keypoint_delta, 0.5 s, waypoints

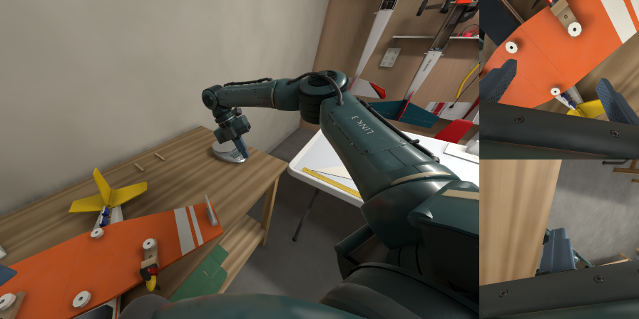R 20 336 461, 46 85 -24, 86 -49 -10, 0. L -406 286 111, 1 100 1, -90 0 44, 107. Base. Head -27 38. Camera 495, 0 62 79, 100 0 0

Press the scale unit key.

R532491564411516488412521461 L501500500498499500498501500 B500500500 E501500
